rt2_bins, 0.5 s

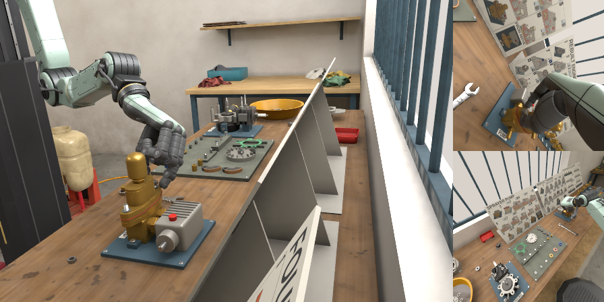R 587 -309 99, 0 -56 -83, 100 -7 4, 9, tips 19 36 148, 21 77 151, 8 53 89, -13 49 80. Base. Camera 936 -872 363, -32 89 -32, 95 31 -7

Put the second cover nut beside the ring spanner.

0 128 128 128 128 128 128 251 128 131 128 129 122 129 128 128 128 128 128 128 128 128 128
